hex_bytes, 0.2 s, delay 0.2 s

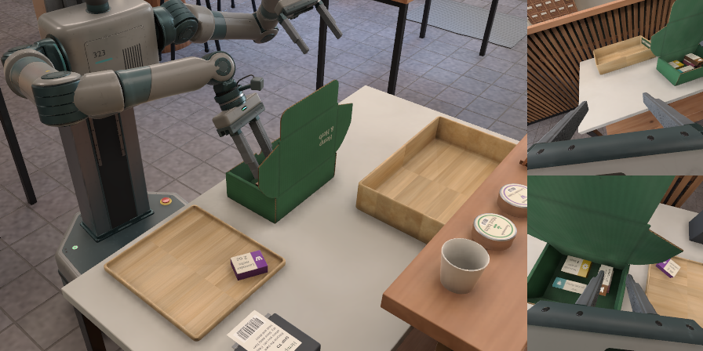R 0 801 1085, 42 86 -29, -56 0 -83, 51. L 174 719 1618, 54 57 -62, -78 7 -62, 128. Base. Camera 927, 0 61 80, 100 1 0

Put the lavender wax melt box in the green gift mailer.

7F09A57EB8E480C671903800800800800800800000800800800
